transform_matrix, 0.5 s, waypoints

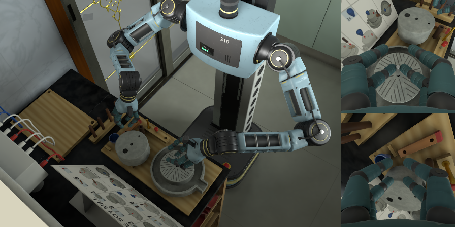R 491 -190 905, 29 -9 -95, -80 52 -29, 16, tips 19 -16 131, 19 16 131, -19 16 131, -19 -16 131. L 514 82 951, 40 -71 -57, -87 -49 0, 30, tips 19 23 131, 19 -23 131, -19 -10 128, -19 10 128. Base. Camera 891 457 1996, -41 -39 -83, -61 79 -8
right matrix: -0.525 -0.799 0.294 0.491 -0.847 0.525 -0.088 -0.190 -0.084 -0.295 -0.952 0.905; gripper: 0.016; thumb: 0.019 -0.016 0.131; index: 0.019 0.016 0.131; middle: -0.019 0.016 0.131; ring: -0.019 -0.016 0.131
left matrix: 0.281 -0.871 0.402 0.514 -0.498 -0.491 -0.715 0.082 0.820 0.001 -0.572 0.951; gripper: 0.030; thumb: 0.019 0.023 0.131; index: 0.019 -0.023 0.131; middle: -0.019 -0.010 0.128; ring: -0.019 0.010 0.128
base: 0.000 0.000 0.000

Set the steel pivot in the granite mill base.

right matrix: -0.525 -0.799 0.294 0.491 -0.847 0.525 -0.087 -0.190 -0.085 -0.295 -0.952 0.905; thumb: 0.019 -0.015 0.131
left matrix: 0.282 -0.870 0.404 0.514 -0.499 -0.493 -0.713 0.081 0.820 -0.001 -0.573 0.950; middle: -0.019 0.004 0.121; ring: -0.019 -0.004 0.121
